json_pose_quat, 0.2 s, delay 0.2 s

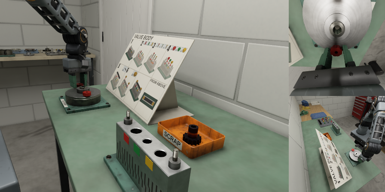R 468 286 65, 0 -1 -100, -100 -6 0, 33. Camera 154 -492 297, 62 72 -33, 77 -64 4
{"arm": {"position": [0.468, 0.286, 0.065], "rotation": [0.004, 0.729, -0.685, 0.002], "gripper": 0.033}}

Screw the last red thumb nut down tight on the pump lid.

{"arm": {"position": [0.462, 0.282, 0.065], "rotation": [0.004, 0.964, -0.267, 0.000]}}
